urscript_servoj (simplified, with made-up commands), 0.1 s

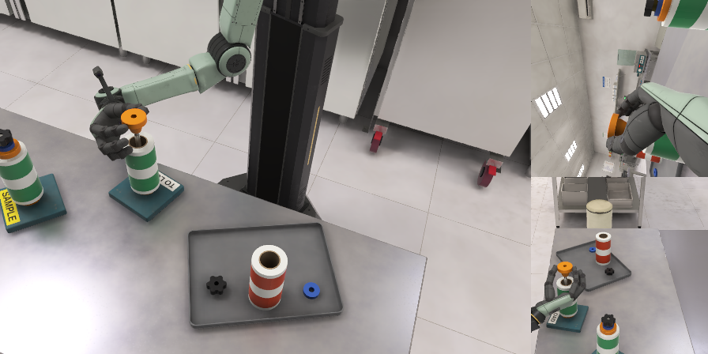R joints 27 6 77 111 -88 16, 545 20 237, -12 86 50, 98 19 -9, 55, tips 21 26 150, 27 90 151, 6 109 150, -16 110 145. Torso joints 780. Camera 1019 675 917, -57 -37 -73, -60 80 7
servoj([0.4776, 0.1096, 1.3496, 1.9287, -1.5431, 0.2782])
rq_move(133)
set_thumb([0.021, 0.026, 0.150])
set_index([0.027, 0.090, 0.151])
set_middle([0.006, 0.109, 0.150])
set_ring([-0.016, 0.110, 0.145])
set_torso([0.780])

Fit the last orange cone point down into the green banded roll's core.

servoj([0.4933, 0.1214, 1.3372, 1.8722, -1.5660, 0.2395])
rq_move(166)
set_thumb([0.023, 0.039, 0.148])
set_index([0.027, 0.079, 0.150])
set_middle([0.006, 0.110, 0.150])
